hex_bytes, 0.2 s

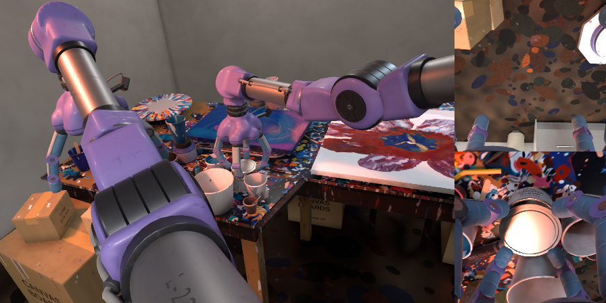R -24 573 871, -1 100 2, -23 1 -97, 76, tips 0 -48 179, 48 0 179, 0 48 178, -48 0 179. L -288 348 570, 0 100 0, 93 0 36, 195, tips 0 110 179, 110 0 179, 0 -110 179, -110 0 179. Camera 652, -7 51 86, 99 13 0

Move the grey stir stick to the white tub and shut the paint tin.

80080888A80E8047E2AF5800800800800800800800800800800800800800800800800800800000800800800800800800800800800800800800
